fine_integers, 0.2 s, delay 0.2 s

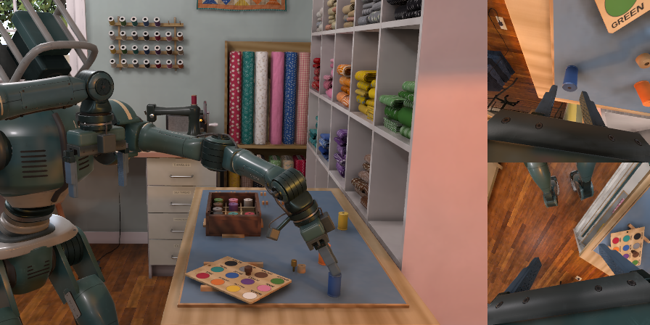R 350 -39 267, 0 0 -100, 0 100 0, 110. L 711 318 82, 40 30 -87, -61 79 0, 44. Base. Camera 1271 -649 560, -63 74 -22, 76 65 1
35046,-3888,26698,12,31411,19,11000,71065,31791,8188,-8546,24953,2238,4361,0,0,0

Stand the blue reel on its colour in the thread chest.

35058,-3889,26707,10,31410,18,11000,71007,31734,6123,-8537,24947,2231,4361,0,2,0
